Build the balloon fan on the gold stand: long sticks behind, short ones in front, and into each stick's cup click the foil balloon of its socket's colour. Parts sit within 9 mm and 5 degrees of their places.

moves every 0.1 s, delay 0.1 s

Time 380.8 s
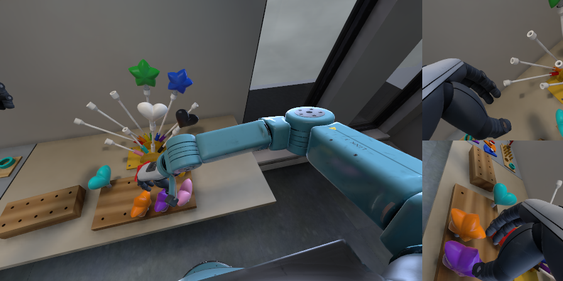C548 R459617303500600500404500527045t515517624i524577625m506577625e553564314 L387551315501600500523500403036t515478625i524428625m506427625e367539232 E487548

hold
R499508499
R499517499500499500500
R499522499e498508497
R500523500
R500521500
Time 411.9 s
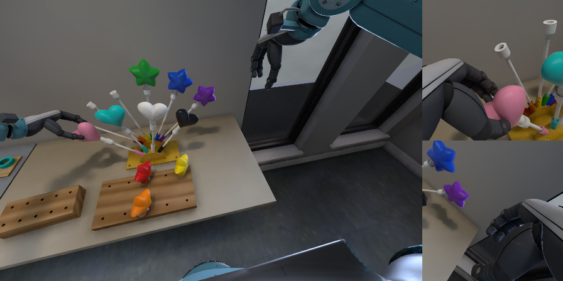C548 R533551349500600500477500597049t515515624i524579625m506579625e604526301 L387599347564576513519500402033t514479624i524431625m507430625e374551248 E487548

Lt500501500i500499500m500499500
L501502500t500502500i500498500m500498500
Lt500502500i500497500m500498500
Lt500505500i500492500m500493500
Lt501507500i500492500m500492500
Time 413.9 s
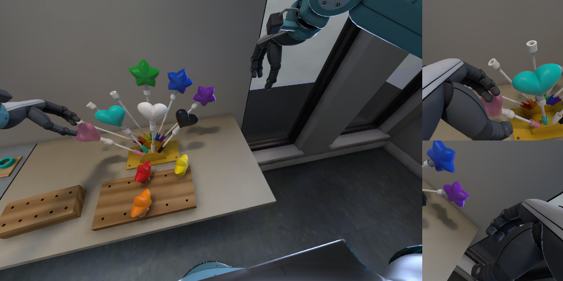C548 R533551349500600500477500597049t515515624i524579625m506579625e604527301 L400580333546586521548495412045t515483624i524424625m506423625e367534232 E487548

L552510495493484508500
L552514500493484507500e525488555
L551518504492485507500
L550519507492485507500
L549521508491484507500
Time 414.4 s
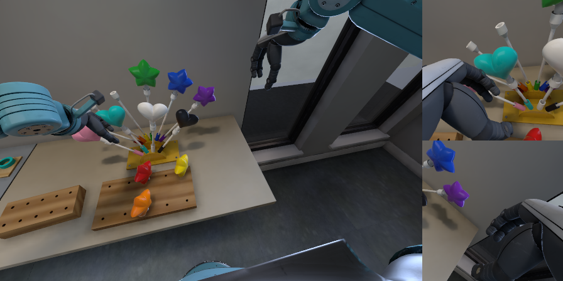C548 R533551349500600500477500597049t515515624i524579625m506579625e604527301 L427587331527594519571493430045t515483624i524423625m506423625e378529256 E487548

L549522508491485507500e559503555
L549522509492485507500e564507548
L548523509492485508500e567512540
L547525508492485507500e569519532
L546527508493486507500e570522523
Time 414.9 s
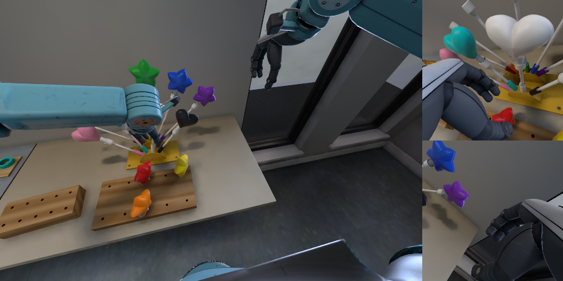C548 R533551349500600500477500597049t515515624i524579625m506579625e604526301 L452598335510599509589495455045t515483624i524423625m506423625e410532283 E487548

L538529506494489506500e559526513
L527530504496492504500e543532505
L514527503498496502500e524531500
L505521502e509525498
L500512501e500515498
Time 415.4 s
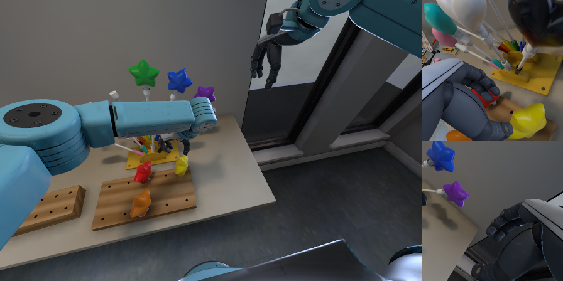C548 R533551349500600500477500597049t515515624i524579625m506579625e604526301 L469614338500600500596500473045t515483624i524423625m506423625e437547290 E487548

L500505500
hold
hold
L500509500500499500500
L500518499500498500500e503518497
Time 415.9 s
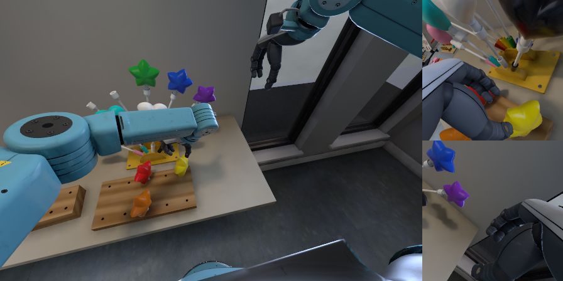C548 R533551349500600500477500597049t515515624i524579625m506579625e604526301 L470617338500600500596500472045t515483624i524423625m506423625e437551289 E487548

L501523499500498500500e504525495
L500524500e505524494
L500521500e504521494
L500516500e503518494
L500509500
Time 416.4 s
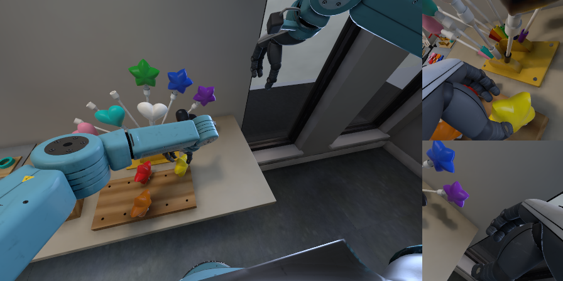C548 R533551349500600500477500597049t515515624i524579625m506579625e604526301 L470628338500600500597500475045t515483624i524423625m506423625e440561287 E487548

L500503500
hold
Lt500497500i500503500m500503500
Lt500495500i500505500m500505500
Lm500505500
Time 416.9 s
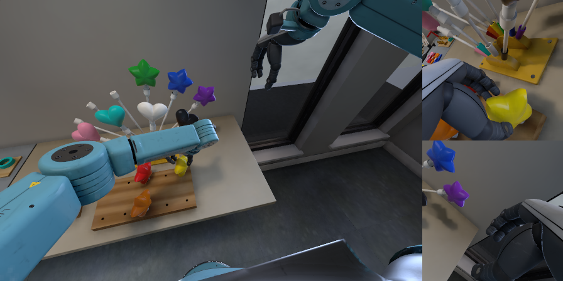C548 R533551349500600500477500597049t515515624i524579625m506579625e604526301 L470630337500600500597500475044t515483624i524424625m506424625e440564286 E487548

Lt500496500i500505500m500505500
Lt500497500i500505500m500505500
Lt500497500i500505500m500505500
Lt500501500i500502500m500505500
Lt500497499m500501499
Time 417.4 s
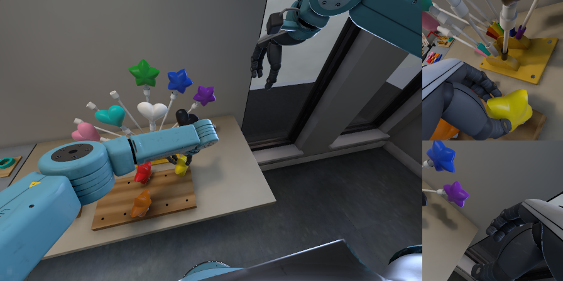C548 R533551349500600500477500597049t515515624i524579625m506579625e604526301 L470630337500600500597500475033t515478624i524431625m506431625e440564286 E487548

Lt501490498i499503499m500503498
Lt501483497i499506499m500505498
L500499500t501484497i499507498m500506498
L500489500t501485497i499508498m500507498
L499478500i499509498m500509498
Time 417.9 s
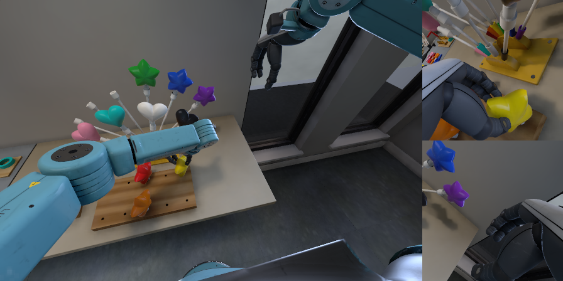C548 R533551349500600500477500597049t515515624i524579625m506579625e604526301 L470630337500600500597500475030t516476624i524431626m506431625e440564286 E487548

L496467500500502499500t501485497m499509497
L491458500500504499500
L484453501501508499500e469464505
L478451501502511499500e463451503
L474451500501513498500e460455497
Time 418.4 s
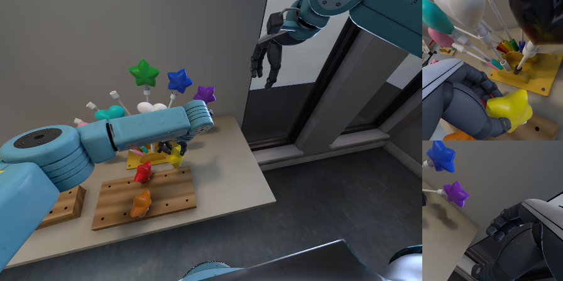C548 R533551349500600500477500597049t515515624i524579625m506579625e604526301 L466611338501600501595499468030t515477624i524432625m506432625e430553288 E487548

L473452500501515498500e459463491
L472452501501515497500e460460486
L472452501501515497500e462461482
L472452502501515497500
L472453503501515498500
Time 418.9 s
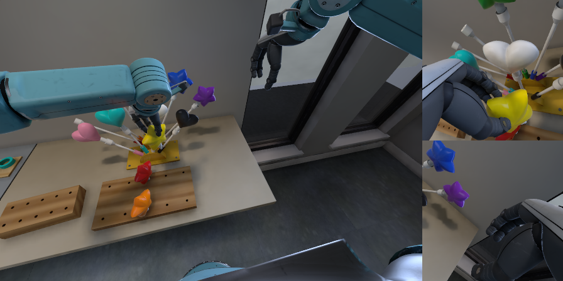C548 R533551349500600500477500597049t515515624i524579625m506579625e604527301 L452585338506600503583497444030t515477624i524432625m506432625e408531283 E487548

L472453506501515498500
L472454510501516497500
L471457516502516497500
L470460523503516497500
L469465528503516498500
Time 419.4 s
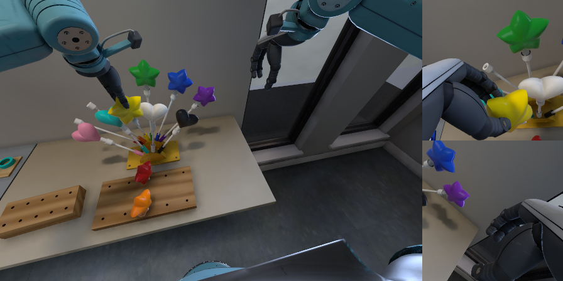C548 R533551349500600500477500597049t515515624i524579625m506579625e604527301 L437560343512599503563495422030t515477624i524432625m506432625e393522271 E487548

L468469532503515499500
L466474534503515499500
L465479535503516499500
L466486533503515500500
L470492530502513500500
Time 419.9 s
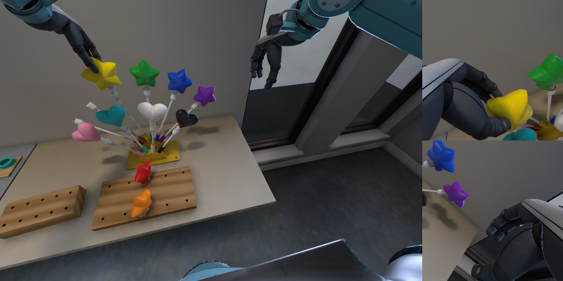C548 R533551349500600500477499597049t515515624i524579625m506579625e604527301 L419544360517598504538497407030t515477624i524432625m506432625e393521271 E487548

L479502523502509500500
L488511515502506501500
L495516508501503501500
L500516504
L502510501
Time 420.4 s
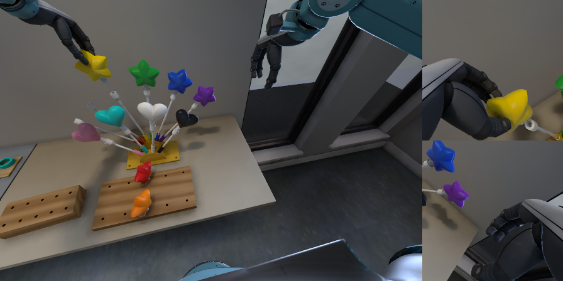C548 R533551349500600500477500597049t515515624i524579625m506579625e604527301 L409546370518598504523500403030t515477624i524432625m506432625e400523276 E487548

L501503500
Lt500484496m501507498
hold
L500501500
L500503500500501500500
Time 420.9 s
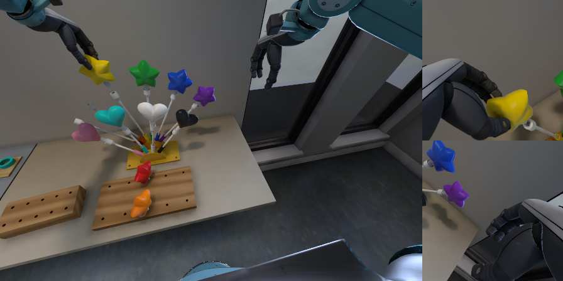C548 R533551349500600500477500597049t515515624i524579625m506579625e604527301 L409549370517598504523500403030t515477624i524432625m507432625e399524276 E487548

L500505499501501499500
L500505499501501499500
L500506499
L502506500
L502506500
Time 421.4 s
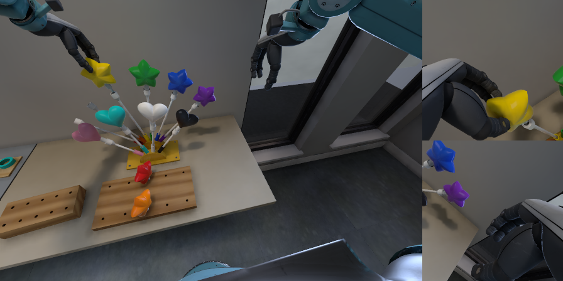C548 R533551349500600500477500597049t515515624i524579625m506579625e604527301 L409551370518598505522501402030t514476624i524432625m507432626e397526275 E487548

L501505500t503485496m499508497
L500505500
L501506500
L501506501
L501506501
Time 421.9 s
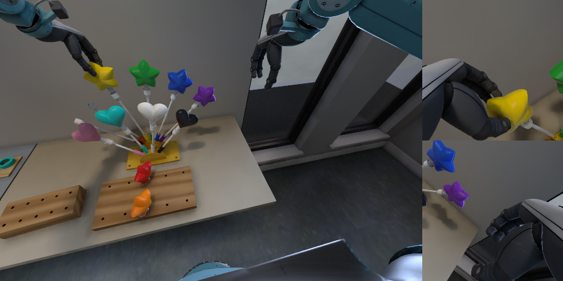C548 R533551349500600500477500597049t515515624i524579625m506579625e604527301 L410554370518598505522501402030t516476624i524432625m506432625e396528275 E487548

L501506500
L501507500
L501508500
L501509501
hold
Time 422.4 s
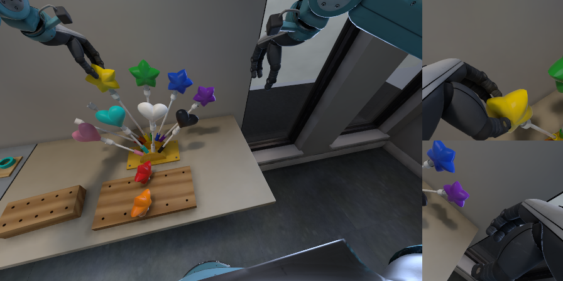C548 R533551350500600501477499597049t515515624i524579625m506579625e604527301 L410556371518598505522501402030t516477624i524432625m506432625e396529275 E487548

hold
L501504500
L500502500t501488498i499506499m500506499
Lt500496500i500502500m500502500
Lt500501500i500499500m500499500
L501502500t500501500i500499500
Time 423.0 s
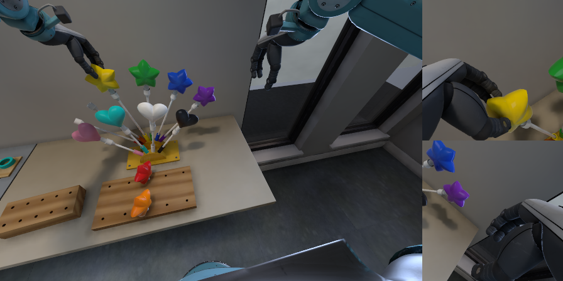C548 R533551349500600500477500597049t515515624i524579625m506579625e604527301 L410555370518598505522501402031t516478624i524431626m506431626e396529275 E487548

Lt500502500i500498500m500498500
Lt500502500i500498500m500497500
L500501500t500506500i500492500m500493500
Lt500507500i500492500m500492500
Lt500504500m500494500
Li499498500
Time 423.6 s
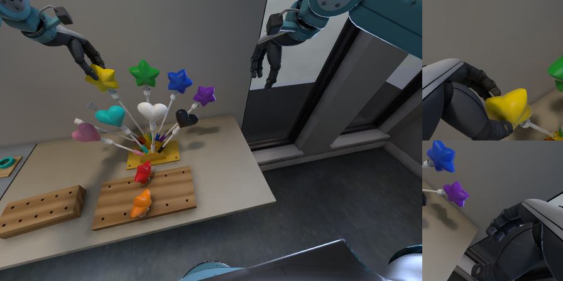C548 R533551349500600500477500597049t515515624i524579625m506579625e604527301 L411556370518598505522501402044t515483624i524424626m506425625e396529275 E487548

L499498500
L498489500
L497479499e504485501
L496472496500499500500
L497470491500498500500t500499500i500501500m500501500
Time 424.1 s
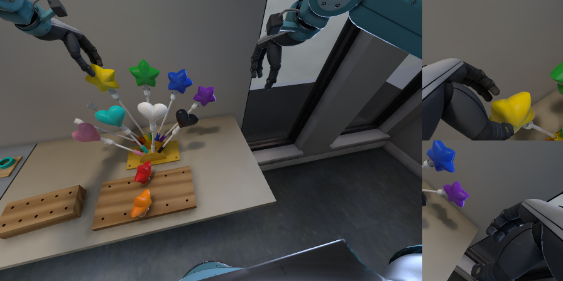C548 R533551349500600500477500597049t515515624i524579625m506579625e604527301 L410551370518598505522501402048t515485624i524422626m506422625e397526275 E487548

L502474482500494501500
L506484472500490502500
L511500464500487502500t500499500
L515514461499485501500
L518527461498484501500
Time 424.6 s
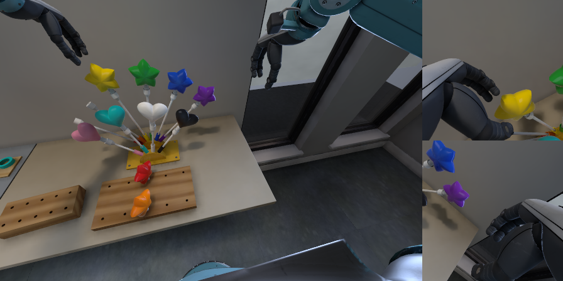C548 R533551349500600500477500597049t515515624i524579625m506579625e604526301 L412541359515599507535502406046t515484624i523423626m506423625e390521267 E487548

L518535463497484502500e486506486
L518539464496484502500e491505491
L518540465496484501500
L518540466497484501500
L517540467497485502500
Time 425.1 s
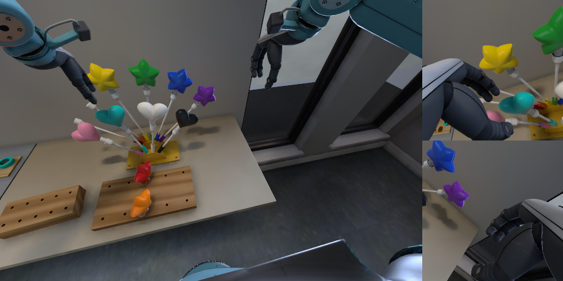C548 R533551349500600500477500597049t515515624i524579625m506579625e604526301 L421559339510599507561500421046t515483624i523423626m506423625e383524261 E487548

L517540467497485502500
L517541467497484501500
L518540467497484501500e510508513
L518540467497484501500e515496515
L517540467497484502500e520491518
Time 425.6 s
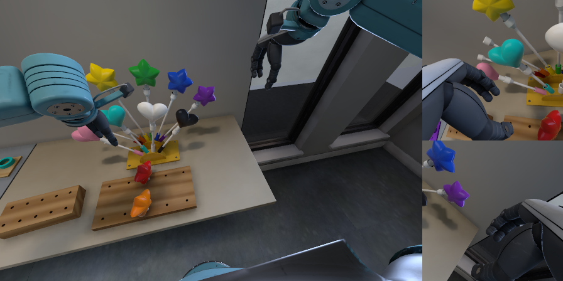C548 R533551349500600500477500597049t515515624i524579625m506579625e604526301 L430581320505600505581499442046t515483624i523423626m506423625e385531266 E487548

L517541467497484502500e522493520
L516541469497485501500e525503521
L514541471497486501500e522515519
L510540477498489501500e518523515
L507537485499493501500
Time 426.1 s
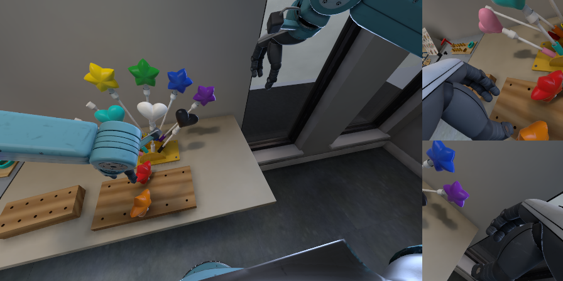C548 R533551349500600500477500597049t515515624i524579625m506579625e604526301 L438603303501600501594500467046t515483624i523423626m506423625e397531276 E487548

L504529493499496500500
L502520498
L500510500
L500503500
hold
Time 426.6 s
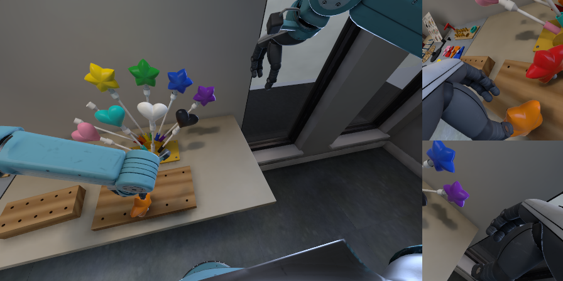C548 R533551349500600500477500597049t515515624i524579625m506579625e604526301 L441617299500600500596500473046t515483624i523423626m506423625e401541279 E487548

hold
L500509500
L500518500
L500523500
L500523500
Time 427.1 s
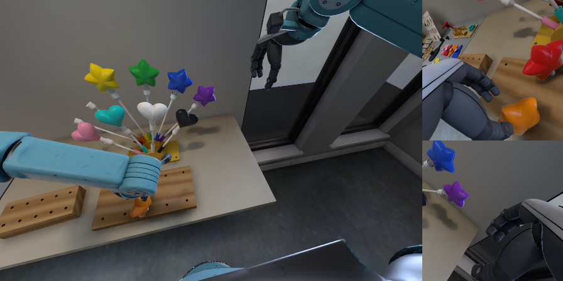C548 R533551349500600500477500597049t515515624i524579625m506579625e604526301 L441622299500600500596500473046t515483624i523423626m506423625e401543279 E487548

L500521500501499500500
L500516500e506508502
L500509500500500500500
hold
hold
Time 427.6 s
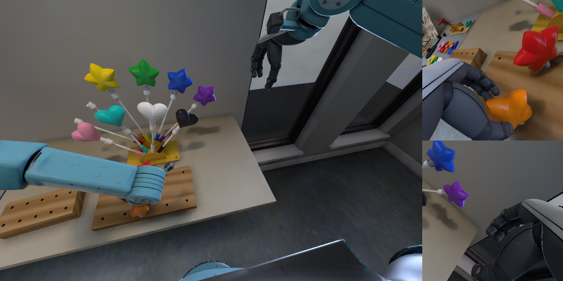C548 R533551349500600500477500597049t515515624i524579625m506579625e604526301 L441630299500600500597500474046t515483624i523423626m506423625e404549280 E487548

Lt500498500i500504500m500503500
Lt500495500i500506500m500505500
Li500506500m500505500
Lt500496500i500506500m500505500
Lt500496500i500506500m500505500
Li500506500m500505500
Lt500501500i500502499m500505500
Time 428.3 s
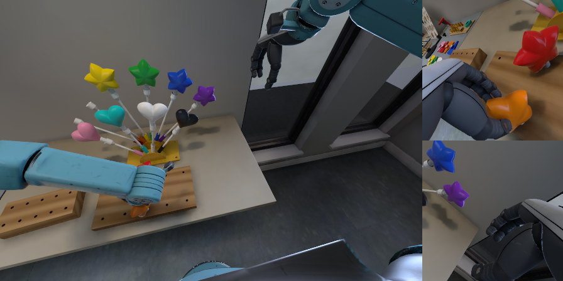C548 R533551349500600500477500597049t515515624i524579625m506579625e604526301 L441630299500600500597500474033t516479624i524431626m506430625e403549280 E487548

Lt500499500i500503499m500501500
Lt500492499i500505499m500502499
Lt501485497i499507499m500504498
L500499500t501482496i499508498m500506497
L500490500
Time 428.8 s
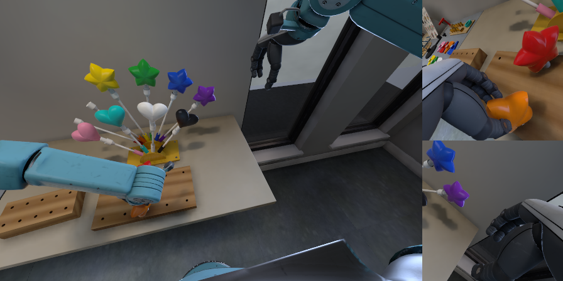C548 R533551349500600500477500597049t515515624i524579625m506579625e604526301 L441630299500600500597500474031t515478624i524433626m506432625e403549280 E487548

L500480500t502483496i499510497m500508497
L503473502500502500500
L508471506500505500500
L517472512500510500500
L525475517500514500500e516481509
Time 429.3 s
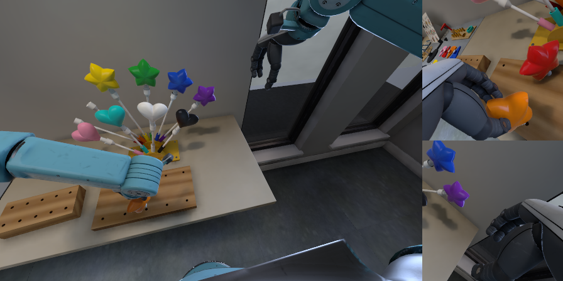C548 R533551349500600500477500597049t515515624i524579625m506579625e604526301 L442619300500600500596500471029t515477624i524434625m507432625e402543280 E487548

L529479520500517500500e520481510
L530483521500518500500
L530485522500518500500
L529487521500518500500
L526488519500516500500
